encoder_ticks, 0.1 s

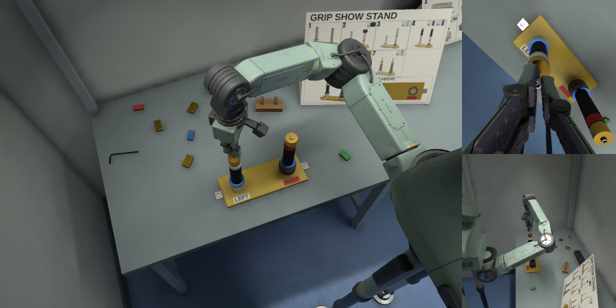R joints -3 105 -63 97 -70 113 -119, 495 370 1054, 0 1 -100, 74 -67 -1, 4. Torso joints 616. Base. Camera 34 483 1893, 47 -11 -88, -33 -94 -6
2015,3248,1329,3157,1256,3332,692,4,616,0,0,2048

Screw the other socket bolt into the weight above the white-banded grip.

2017,3246,1328,3162,1256,3331,695,0,616,0,0,2048
